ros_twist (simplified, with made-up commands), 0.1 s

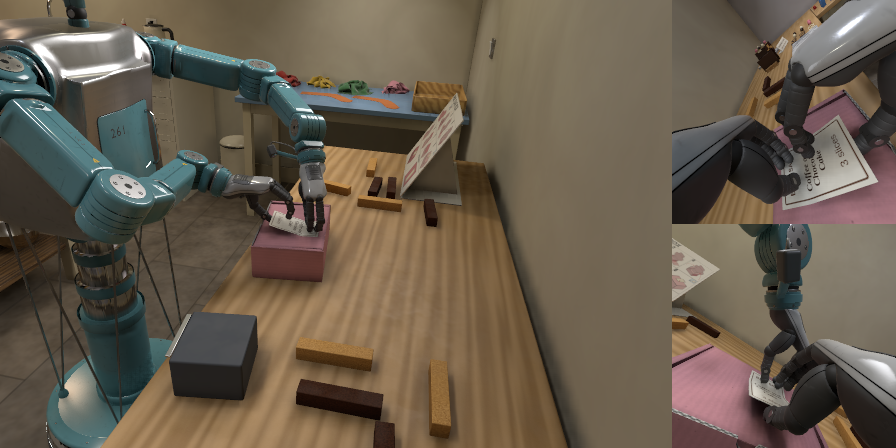R 496 -31 111, 54 16 -83, 84 -11 53, 34, tips 15 21 124, 21 70 126, 4 69 125. L 565 -26 93, 0 -1 -100, -42 91 -1, 16, tips 16 -33 123, 21 -62 124, 4 -64 124. Base. Camera 722 -946 576, -9 88 -46, 99 13 5

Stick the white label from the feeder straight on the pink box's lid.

right_twist: {linear: {x: 0.000, y: 0.000, z: 0.000}, angular: {x: 0.00, y: 0.00, z: 0.00}}
right_gripper: {position: 0.041}
right_thumb: {thumb_x: 0.000, thumb_y: 0.000, thumb_z: 0.000}
right_index: {index_x: 0.000, index_y: 0.000, index_z: 0.000}
right_middle: {middle_x: 0.000, middle_y: 0.000, middle_z: 0.000}
left_twist: {linear: {x: 0.000, y: 0.000, z: 0.000}, angular: {x: 0.00, y: 0.00, z: 0.00}}
left_gripper: {position: 0.032}
left_thumb: {thumb_x: -0.004, thumb_y: 0.014, thumb_z: 0.000}
left_index: {index_x: 0.000, index_y: -0.019, index_z: -0.002}
left_middle: {middle_x: 0.001, middle_y: -0.025, middle_z: 0.014}
cmd_vel: {linear: {x: 0.000, y: 0.000}, angular: {z: 0.00}}
